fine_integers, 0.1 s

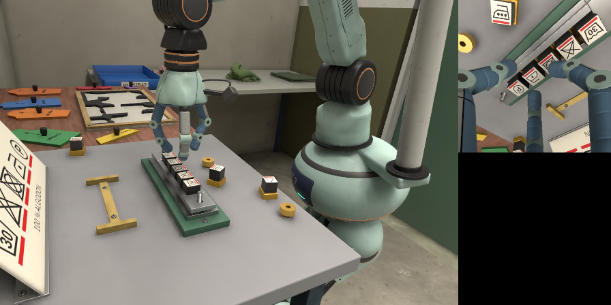R 409 211 85, -2 -1 -100, 83 56 -2, 40, tips 0 -31 147, 23 13 146, -23 13 147. Base. Camera 443 774 323, -20 -90 -39, -98 19 8
40912,21075,8464,-14732,-27613,243,3950,0,-3099,14651,2271,1299,14630,-2260,1305,14654,0,0,0

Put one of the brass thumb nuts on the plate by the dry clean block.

38545,17892,8070,-9190,-29913,135,3842,0,-2754,14690,2384,1425,14662,-2382,1428,14685,-6,-23,1
